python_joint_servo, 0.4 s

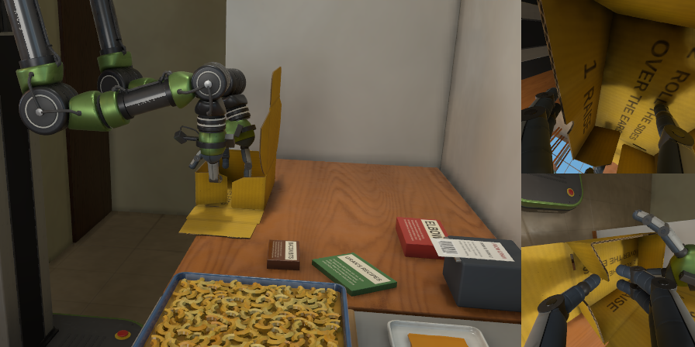R joints -2 4 104 2 -107 -86, 486 -108 88, 1 67 -75, 0 75 67, 22, tips 0 -20 146, 12 20 147, -12 19 147. L joints -20 6 96 3 -78 -148, 470 12 45, -31 -30 -90, 94 6 -35, 126, tips 0 75 146, 12 -74 147, -12 -74 146. Torso joints 641. Base. Camera 690 -1322 419, -9 96 -26, 99 10 3
right.servo_j([-0.042, 0.075, 1.808, 0.031, -1.872, -1.509])
right.gripper.move(0.022)
right.move_thumb(0.000, -0.020, 0.146)
right.move_index(0.012, 0.020, 0.147)
right.move_middle(-0.012, 0.019, 0.147)
left.servo_j([-0.353, 0.106, 1.678, 0.059, -1.365, -2.577])
left.gripper.move(0.126)
left.move_thumb(0.000, 0.075, 0.146)
left.move_index(0.012, -0.074, 0.147)
left.move_middle(-0.012, -0.074, 0.146)
torso.move(0.641)
base.move(0.000, 0.000, 0.000)

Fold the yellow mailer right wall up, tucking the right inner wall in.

right.servo_j([0.142, -0.037, 1.948, 0.181, -1.769, -1.512])
right.move_index(0.012, 0.019, 0.147)
left.servo_j([-0.345, 0.125, 1.629, 0.082, -1.390, -2.581])
left.gripper.move(0.117)
left.move_thumb(0.000, 0.070, 0.147)
